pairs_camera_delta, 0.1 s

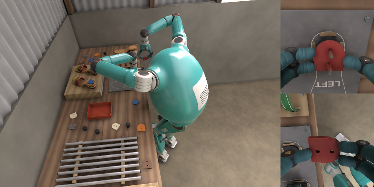R 46 -316 1501, 5 70 71, 100 -9 3, 38, tips 0 -32 132, 12 24 129, -12 23 130. L -46 -108 1409, 5 74 68, 4 67 -74, 39, tips 0 31 130, 12 -24 130, -12 -25 129. Base. Camera 956, -4 -71 -71

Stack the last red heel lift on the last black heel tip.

R: position x=+0 y=+0 z=+0 grip=-14 thumb thumb_x=+0 thumb_y=+10 thumb_z=-5 index index_x=+0 index_y=-6 index_z=-2 middle middle_x=+0 middle_y=-6 middle_z=-2 | L: position x=+1 y=+14 z=+14 rotation rx=+0.1 ry=+0.0 rz=+0.0 grip=-15 thumb thumb_x=+0 thumb_y=-8 thumb_z=-3 index index_x=+0 index_y=+5 index_z=-2 middle middle_x=+0 middle_y=+7 middle_z=-2 | base forward=+0 left=+0 turn_left=+0.0
